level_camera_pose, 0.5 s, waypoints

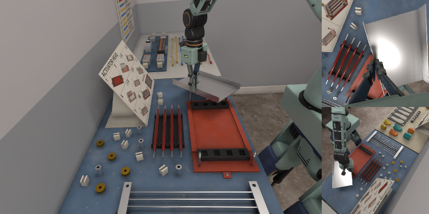R 108 432 754, 0 100 -1, 73 1 68, 3. Base. Camera 564, -5 57 82, 100 8 0
R527608438500600499573501568003 B500500500

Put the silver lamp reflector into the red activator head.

R524608414500600500598500518000
